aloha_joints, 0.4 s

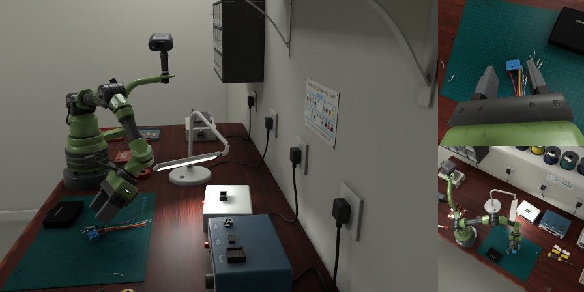R joints 11 71 69 -72 72 -67, 354 -190 74, -23 -66 -72, -94 33 -1, 53. Camera 1152 -668 543, -61 73 -32, 77 64 -2
[0.184, 1.232, 1.203, -1.249, 1.259, -1.162, 0.56]

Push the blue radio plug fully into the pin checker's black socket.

[0.189, 1.246, 1.198, -1.254, 1.255, -1.157, 0.53]
